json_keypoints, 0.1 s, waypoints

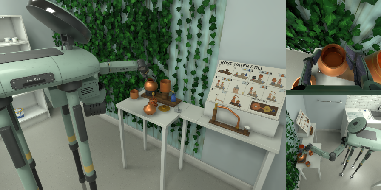R 869 329 168, 64 32 -69, 45 -89 1, 73. Base. Camera -50 -824 724, 52 73 -44, 81 -59 -2
{"arm": {"points": [791.4, 290.3, 251.3, 847.6, 370.5, 167.9, 889.8, 287.8, 168.4]}, "base": [0.0, 0.0, 0.000]}

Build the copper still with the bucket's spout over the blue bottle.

{"arm": {"points": [791.4, 290.2, 250.1, 845.4, 375.4, 167.0, 892.4, 283.1, 167.4]}, "base": [0.1, -0.4, 0.000]}
